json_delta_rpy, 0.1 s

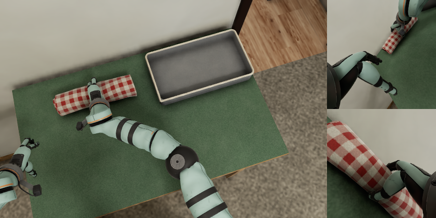R 771 27 31, 34 0 -94, 94 0 34, 67, tips 13 1 104, 18 80 105, 4 80 105. L 569 237 133, 8 -2 -100, -97 21 -9, 81, tips 13 8 104, 18 -85 106, 3 -87 105. Camera 304 -101 1041, 32 -8 -94, -28 -96 -1

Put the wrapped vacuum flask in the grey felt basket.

{"right": {"position": {"x": -0.1, "y": -0.1, "z": 0.8}, "grip": 0.63, "thumb": {"thumb_x": 0.4, "thumb_y": 6.8, "thumb_z": -3.5}, "index": {"index_x": 0.0, "index_y": -4.6, "index_z": -1.4}, "middle": {"middle_x": 0.0, "middle_y": -2.9, "middle_z": -0.4}}}
